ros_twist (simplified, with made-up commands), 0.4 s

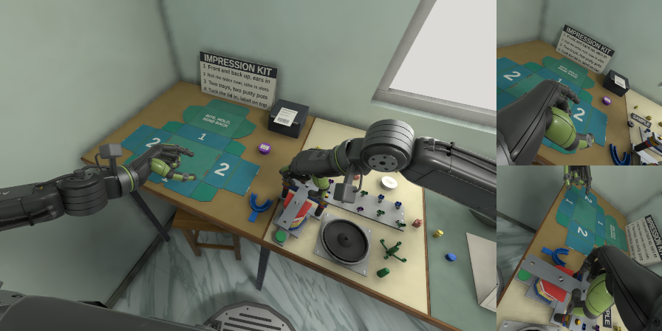R 402 -61 118, -1 -3 -100, 46 89 -3, 20, tips 17 23 106, 17 72 108, 6 43 74, -10 40 64, -22 39 59. L 418 220 137, 33 -79 -52, -92 -39 1, 41, tips 15 -9 125, 15 -85 125, 6 -44 75, -10 -40 66, -22 -39 60. Base. Camera 97 14 559, 63 11 -77, 17 -98 0

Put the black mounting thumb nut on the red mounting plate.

right_twist: {linear: {x: 0.153, y: 0.009, z: 0.013}, angular: {x: 0.02, y: -0.03, z: -0.64}}
right_gripper: {position: 0.020}
right_thumb: {thumb_x: 0.000, thumb_y: 0.000, thumb_z: 0.000}
right_index: {index_x: 0.000, index_y: 0.000, index_z: 0.000}
right_middle: {middle_x: 0.000, middle_y: 0.000, middle_z: 0.000}
right_ring: {ring_x: 0.000, ring_y: 0.000, ring_z: 0.003}
right_little: {little_x: 0.000, little_y: 0.000, little_z: 0.000}
left_twist: {linear: {x: 0.000, y: 0.000, z: 0.000}, angular: {x: 0.00, y: 0.00, z: 0.00}}
left_gripper: {position: 0.041}
left_thumb: {thumb_x: 0.000, thumb_y: 0.000, thumb_z: 0.000}
left_index: {index_x: 0.000, index_y: 0.000, index_z: 0.000}
left_middle: {middle_x: 0.000, middle_y: 0.000, middle_z: 0.000}
left_ring: {ring_x: 0.000, ring_y: 0.000, ring_z: 0.000}
left_little: {little_x: 0.000, little_y: 0.000, little_z: 0.000}
cmd_vel: {linear: {x: 0.000, y: 0.000}, angular: {z: 0.000}}
